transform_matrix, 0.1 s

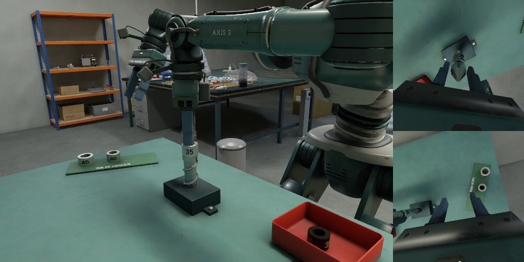R 488 -300 218, 49 5 -87, 11 -99 0, 52. L 452 -69 153, 0 1 -100, -58 -81 -1, 42. Base. Camera 733 431 333, -49 -82 -28, -85 52 -3
right matrix: 0.865 0.109 0.489 0.488 0.095 -0.994 0.053 -0.300 0.492 0.000 -0.871 0.218; gripper: 0.052
left matrix: 0.814 -0.580 0.004 0.452 -0.580 -0.814 0.005 -0.069 0.000 -0.007 -1.000 0.153; gripper: 0.042
base: 0.000 0.000 0.000

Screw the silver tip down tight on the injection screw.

right matrix: 0.865 0.109 0.489 0.488 0.095 -0.994 0.053 -0.300 0.492 0.000 -0.870 0.218
left matrix: 0.875 -0.484 0.004 0.452 -0.484 -0.875 0.006 -0.069 0.000 -0.007 -1.000 0.153
